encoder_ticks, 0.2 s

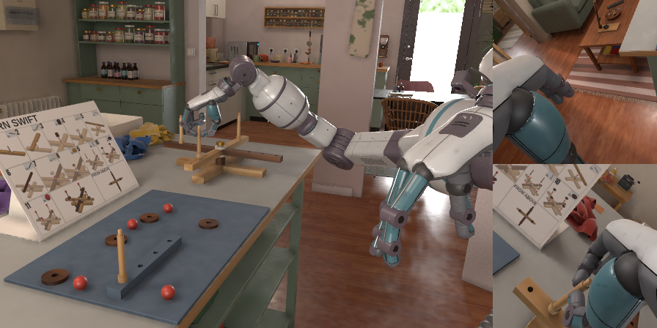R joints 12 71 62 100 60 -88 18, 536 -818 1006, 7 -5 -100, 85 -52 9, 0, tips 25 44 133, 27 70 135, 9 56 78. L joints 145 54 -75 132 82 -97 77, 585 138 1089, 0 0 -100, -100 0 0, 119, tips 21 14 152, 30 -130 154, 6 -130 154. Torso joints 274. Base. Camera 1025 494 1331, -43 -86 -28, -90 44 3
2189,2853,2748,3182,2735,1050,2248,0,25,44,133,27,70,135,9,56,78,3695,2661,1200,3554,2982,939,2919,119,21,14,152,30,-130,154,6,-130,154,274,0,0,2048

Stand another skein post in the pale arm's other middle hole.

2188,2848,2745,3185,2732,1054,2248,0,26,49,131,28,66,133,9,56,78,3695,2661,1200,3554,2982,939,2919,119,21,14,152,30,-130,154,6,-130,154,274,0,0,2048
